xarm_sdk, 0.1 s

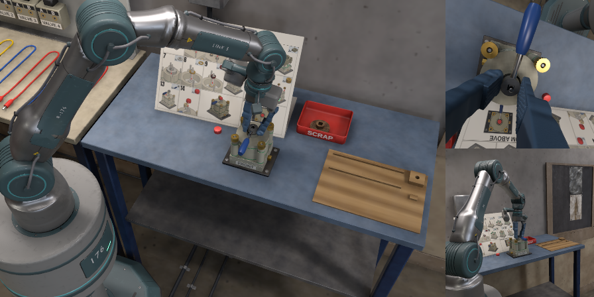R 467 371 124, -13 -5 -99, -99 1 12, 25. Base. Camera 730 -508 1055, -24 62 -75, 94 35 -1
arm.set_servo_cartesian([467.0, 370.9, 123.8, 172.8, -3.0, -90.3])
arm.set_gripper_position(240)
base.move(0.0, 0.0, 0.0)

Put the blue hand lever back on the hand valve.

arm.set_servo_cartesian([466.4, 371.2, 123.4, 172.8, -3.1, -90.3])
arm.set_gripper_position(373)
